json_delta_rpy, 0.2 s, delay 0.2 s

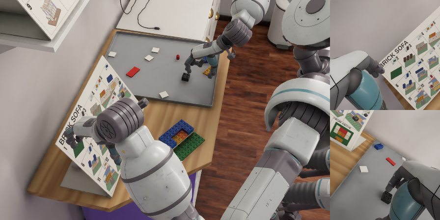R 552 -50 83, 4 3 -100, 97 22 5, 46, tips 22 13 152, 22 103 153, 8 55 93. L 578 605 301, 0 0 -100, -100 0 0, 119, tips 21 14 152, 30 -130 154, 6 -130 154. Base. Camera 107 1064 1183, 32 -58 -75, -87 -49 1

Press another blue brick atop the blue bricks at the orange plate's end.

{"right": {"position": {"x": 11.7, "y": -43.0, "z": -1.7}, "rotation": {"roll": -0.6, "pitch": 0.4, "yaw": 4.3}}}
